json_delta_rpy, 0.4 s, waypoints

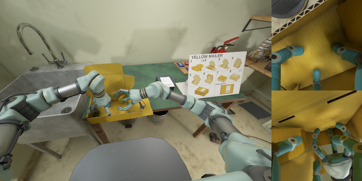R 500 28 63, 18 87 -46, -64 46 62, 70, tips 0 -42 146, 37 22 147, -37 22 147. L 476 122 16, 1 1 -100, 0 100 1, 65, tips 0 45 146, 33 -19 144, -33 -19 145. Base. Head -9 43. Camera 104 -13 521, 72 -11 -69, -15 -99 0

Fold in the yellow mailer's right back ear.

{"right": {"position": {"x": -26.2, "y": -107.3, "z": 0.0}, "rotation": {"roll": 1.1, "pitch": 4.1, "yaw": 4.8}, "thumb": {"thumb_x": 0.0, "thumb_y": -0.1, "thumb_z": 0.3}, "index": {"index_x": -0.5, "index_y": -0.4, "index_z": 0.0}, "middle": {"middle_x": 0.1, "middle_y": -0.1, "middle_z": 0.0}}, "left": {"position": {"x": -0.4, "y": 0.8, "z": -12.8}, "rotation": {"roll": -0.6, "pitch": 0.3, "yaw": -0.9}, "grip": 0.53, "thumb": {"thumb_x": 0.0, "thumb_y": 0.8, "thumb_z": 0.9}, "index": {"index_x": 6.2, "index_y": -3.1, "index_z": 2.0}, "middle": {"middle_x": -6.1, "middle_y": -3.0, "middle_z": 1.7}}, "base": {"forward": 0.1, "left": 0.1, "turn_left": 0.0}, "head": {"pan": -0.2, "tilt": 0.0}}
